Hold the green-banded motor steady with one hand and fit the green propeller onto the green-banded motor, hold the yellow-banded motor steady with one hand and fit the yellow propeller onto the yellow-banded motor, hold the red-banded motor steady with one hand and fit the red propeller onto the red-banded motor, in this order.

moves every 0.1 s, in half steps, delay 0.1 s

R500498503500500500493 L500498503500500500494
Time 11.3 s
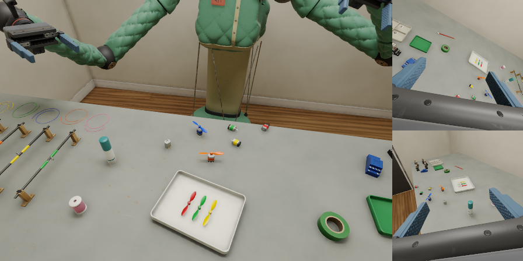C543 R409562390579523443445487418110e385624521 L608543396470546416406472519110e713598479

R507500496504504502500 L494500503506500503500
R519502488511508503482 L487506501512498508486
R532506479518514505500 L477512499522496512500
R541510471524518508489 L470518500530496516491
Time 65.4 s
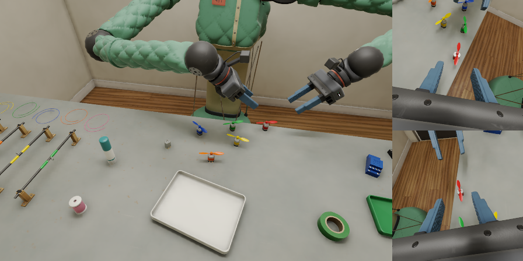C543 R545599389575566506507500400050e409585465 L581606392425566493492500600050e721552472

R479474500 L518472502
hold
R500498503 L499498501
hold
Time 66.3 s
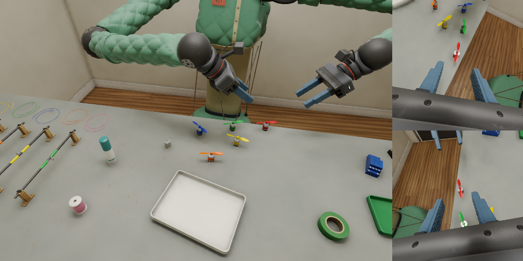C543 R542594388575566506508500400050e406583466 L585602392425566494492500600050e723550476

hold
hold
hold
hold
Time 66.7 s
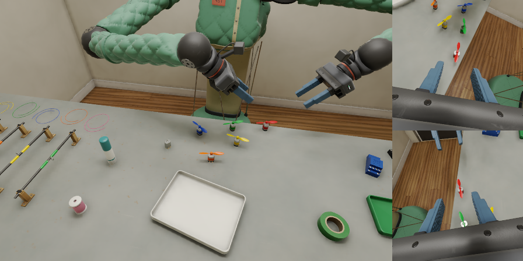C543 R542594388575566506508500400050e406583466 L585602392425566494492500600050e723550476

hold
hold
hold
hold
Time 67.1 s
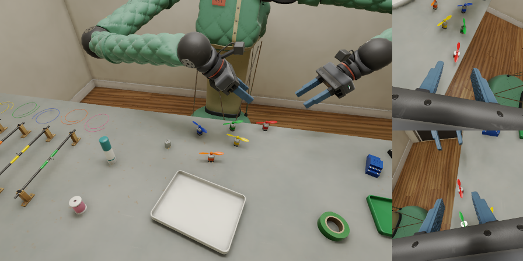C543 R542594388575566506508500400050e406583466 L585602392425566494492500600050e723550476

done
